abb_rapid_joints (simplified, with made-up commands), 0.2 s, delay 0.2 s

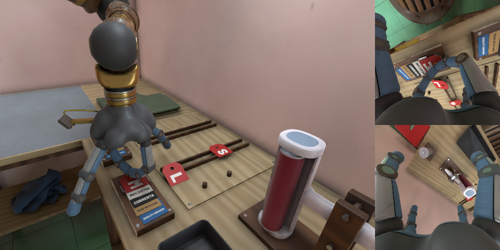R joints 67 90 -81 105 92 -98 -53, 645 -424 317, 0 0 -100, 0 100 0, 195, tips 0 -110 179, 109 0 179, 0 109 179, -109 0 179. L joints 28 73 -115 130 60 -83 45, 387 7 32, 0 0 -100, -45 89 0, 0, tips 0 7 163, 137 0 165, 0 -9 163, -136 0 165. Torso joints 360. Camera 304 -397 365, 44 77 -45, 87 -48 3
T_ROB_R: MoveAbsJ [67.2,90.1,-81.3,104.5,92.2,-98.4,-52.6], v10, fine, tool0;
T_ROB_R: g_MoveTo 195.4;
T_ROB_R: Set_thumb [0.0,-109.6,178.9];
T_ROB_R: Set_index [109.4,0.0,179.0];
T_ROB_R: Set_middle [0.0,109.4,179.0];
T_ROB_R: Set_ring [-109.4,0.0,179.0];
T_ROB_L: MoveAbsJ [28.4,72.9,-115.1,130.3,60.1,-83.1,44.6], v10, fine, tool0;
T_ROB_L: g_MoveTo 0.0;
T_ROB_L: Set_thumb [0.0,7.3,162.7];
T_ROB_L: Set_index [137.0,0.0,164.6];
T_ROB_L: Set_middle [0.0,-8.6,162.8];
T_ROB_L: Set_ring [-136.1,-0.2,164.9];
Set_torso [360.3];

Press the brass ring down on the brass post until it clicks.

T_ROB_R: MoveAbsJ [67.1,90.1,-81.4,104.3,92.2,-98.4,-52.6], v10, fine, tool0;
T_ROB_L: MoveAbsJ [28.6,72.4,-115.9,129.7,59.3,-82.6,44.2], v20, fine, tool0;
T_ROB_L: Set_thumb [0.0,5.8,162.2];
T_ROB_L: Set_index [136.9,0.0,164.7];
T_ROB_L: Set_middle [0.0,-6.1,161.7];
T_ROB_L: Set_ring [-136.0,-0.2,164.8];
